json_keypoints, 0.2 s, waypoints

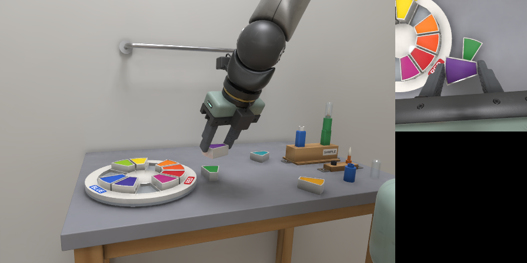R 454 241 875, 52 11 -85, 21 -98 0, 50. Camera -70 452 1009, 94 -30 -19, -30 -95 2
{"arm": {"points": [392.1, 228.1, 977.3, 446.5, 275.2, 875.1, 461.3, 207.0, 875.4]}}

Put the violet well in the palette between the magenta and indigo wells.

{"arm": {"points": [395.3, 242.2, 973.8, 436.6, 298.9, 872.0, 465.6, 246.5, 872.2]}}
